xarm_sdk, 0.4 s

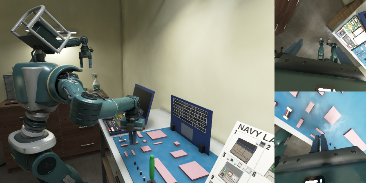R 227 -458 69, 0 -1 -100, 38 -92 1, 6. L 471 249 407, 0 0 -100, 0 -100 0, 110. Base. Camera -335 -930 490, 77 60 -21, 62 -79 -1
right.set_servo_cartesian([227.1, -458.0, 69.5, 179.5, 0.1, 22.5])
right.set_gripper_position(49)
left.set_servo_cartesian([471.5, 249.4, 406.7, -180.0, -0.1, 0.1])
left.set_gripper_position(850)
base.move(0.0, 0.0, 0.0)

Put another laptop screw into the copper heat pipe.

right.set_servo_cartesian([303.1, -366.9, 76.3, 179.7, -0.1, 31.8])
right.set_gripper_position(29)
left.set_servo_cartesian([471.7, 249.6, 406.2, -180.0, 0.0, 0.1])
base.move(-0.1, -0.1, 0.0)
